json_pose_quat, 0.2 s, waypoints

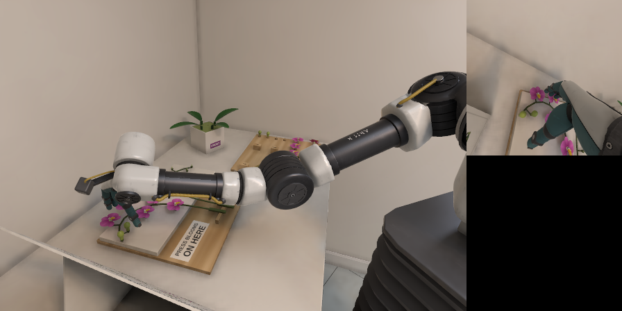R 653 -446 893, -7 0 -100, 52 -85 -3, 96, tips 15 -12 123, 21 105 124, 4 106 125, -13 106 121, -28 104 103. Base. Camera 584 136 1333, -32 -83 -46, -94 35 2
{"arm": {"position": [0.653, -0.446, 0.893], "rotation": [0.008, -0.962, -0.272, 0.032], "gripper": 0.096, "thumb": [0.015, -0.012, 0.123], "index": [0.021, 0.105, 0.124], "middle": [0.004, 0.106, 0.125], "ring": [-0.013, 0.106, 0.121], "little": [-0.028, 0.104, 0.103]}, "base": [0.000, 0.000, 0.000]}

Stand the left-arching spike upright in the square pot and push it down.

{"arm": {"position": [0.647, -0.446, 0.897], "rotation": [0.010, -0.955, -0.295, 0.028], "gripper": 0.077, "thumb": [0.015, 0.002, 0.124], "index": [0.021, 0.089, 0.125], "middle": [0.004, 0.094, 0.125], "ring": [-0.013, 0.093, 0.121], "little": [-0.027, 0.094, 0.108]}, "base": [0.000, 0.000, 0.001]}
